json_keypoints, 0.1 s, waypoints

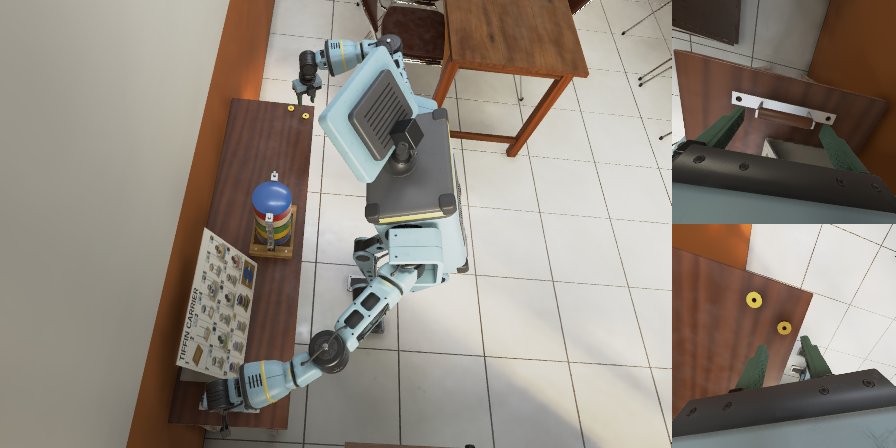R 392 -577 104, 0 0 -100, -87 -50 0, 46. L 538 624 68, 0 0 -100, 100 0 0, 104. Base. Camera 354 791 1586, -7 -47 -88, -99 -4 10
{"right": {"points": [392.4, -577.5, 223.5, 420.3, -560.8, 103.5, 363.4, -593.7, 103.6]}, "left": {"points": [538.5, 623.8, 188.1, 600.3, 624.5, 68.0, 476.1, 624.0, 68.3]}, "base": [0.0, 0.0, 0.000]}

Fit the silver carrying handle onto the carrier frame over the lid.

{"right": {"points": [392.9, -577.0, 224.3, 421.0, -560.7, 104.2, 363.8, -593.0, 104.4]}, "left": {"points": [539.5, 623.4, 178.2, 601.3, 623.9, 58.0, 477.0, 623.5, 58.3]}, "base": [0.2, 0.4, 0.000]}
